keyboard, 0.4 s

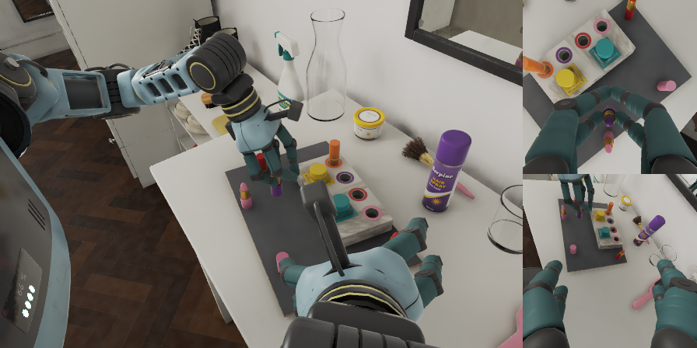R 60 321 199, 17 67 73, 95 -32 6, 112, tips 19 -66 131, 19 66 131, -19 66 131, -19 -66 131. L -7 454 474, 38 91 -14, -34 0 -94, 0, tips 19 7 131, 19 -6 131, -19 -15 131, -19 14 131. Camera 572, -7 69 72, 99 10 0

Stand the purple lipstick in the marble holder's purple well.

L> d71 r4 w28 e5
